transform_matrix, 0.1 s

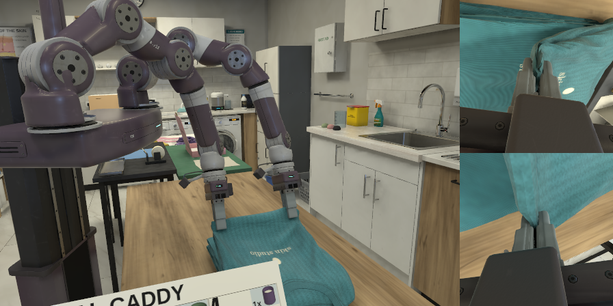R 311 66 946, 14 -34 -93, 37 -85 37, 7. L 512 148 948, 16 -34 -93, 36 -85 38, 9. Base. Camera 449 -759 1346, -12 97 -22, 99 12 -4
right matrix: 0.918 0.371 0.139 0.311 0.397 -0.853 -0.339 0.066 -0.007 0.367 -0.930 0.946; gripper: 0.007
left matrix: 0.920 0.359 0.158 0.512 0.392 -0.854 -0.342 0.148 0.012 0.376 -0.926 0.948; gripper: 0.009
base: 0.000 0.000 0.000

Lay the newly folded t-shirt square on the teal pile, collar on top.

right matrix: 0.915 0.380 0.139 0.304 0.404 -0.853 -0.331 0.081 -0.007 0.359 -0.933 0.933; gripper: 0.005
left matrix: 0.920 0.361 0.154 0.507 0.392 -0.856 -0.337 0.163 0.010 0.371 -0.929 0.935; gripper: 0.005
